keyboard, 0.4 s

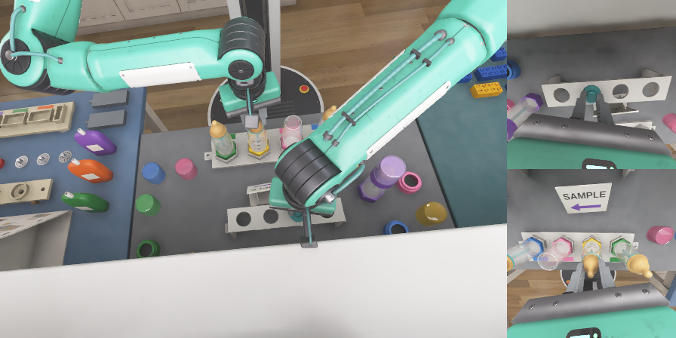R -47 529 340, 0 100 0, -96 1 -27, 27. L 41 565 140, -1 100 -1, -99 0 17, 19. Base. Camera 672, -9 92 39, 100 9 0

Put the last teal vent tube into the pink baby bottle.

R> d1 f1 z18 L> x5
